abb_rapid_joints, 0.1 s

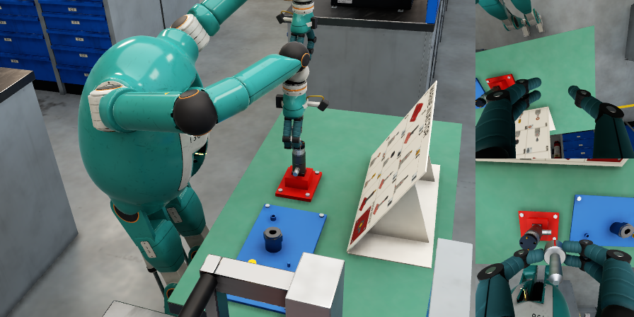R joints 107 50 -76 95 -75 93 -27, 457 -92 1073, 1 -2 -100, 9 -100 2, 24, tips 0 -22 129, 12 18 130, -12 20 131. L joints 122 78 -88 109 -60 94 130, 394 232 1155, 0 -1 -100, 25 97 -1, 42, tips 0 30 146, 12 -29 147, -12 -30 147. Torso joints 482. Base. Camera 787 -1260 1849, -32 76 -56, 94 34 -7
T_ROB_R: MoveAbsJ [106.5,49.7,-75.8,94.6,-75.0,93.3,-27.3], vmax, fine, tool0;
T_ROB_R: g_MoveTo 23.9;
T_ROB_R: Set_thumb [0.0,-22.2,129.3];
T_ROB_R: Set_index [11.5,17.8,130.4];
T_ROB_R: Set_middle [-11.5,19.6,130.8];
T_ROB_L: MoveAbsJ [122.4,78.4,-88.1,108.6,-60.4,93.9,130.4], vmax, fine, tool0;
T_ROB_L: g_MoveTo 42.2;
T_ROB_L: Set_thumb [0.0,30.0,145.8];
T_ROB_L: Set_index [11.5,-28.7,146.6];
T_ROB_L: Set_middle [-11.5,-29.8,147.1];
Set_torso [482.0];
Set_base [0.0,0.0,0.0];

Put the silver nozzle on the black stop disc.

T_ROB_R: MoveAbsJ [108.2,44.7,-76.1,92.2,-74.9,92.9,-23.0], vmax, fine, tool0;
T_ROB_R: g_MoveTo 8.9;
T_ROB_R: Set_thumb [0.0,-14.6,126.3];
T_ROB_R: Set_index [11.5,11.8,127.4];
T_ROB_R: Set_middle [-11.5,11.7,127.6];
T_ROB_L: MoveAbsJ [122.2,78.3,-88.2,108.5,-60.4,93.8,130.3], vmax, fine, tool0;
T_ROB_L: Set_thumb [0.0,30.0,145.9];
T_ROB_L: Set_index [11.5,-28.5,146.6];
T_ROB_L: Set_middle [-11.5,-30.2,147.0];
Set_base [-0.1,-0.1,0.0];
